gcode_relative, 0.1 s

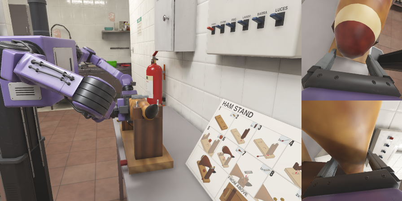R 468 -32 220, 100 6 3, -5 27 96, 88. L 385 277 115, 20 -61 -76, -95 -32 1, 92. Base. Camera 460 -861 469, 3 97 -25, 100 -3 -1

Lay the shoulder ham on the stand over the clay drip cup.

T1 G91 G1 X-2.9 Y-1.9 Z0.0
T2 G91 G1 X-0.6 Y3.3 Z5.8
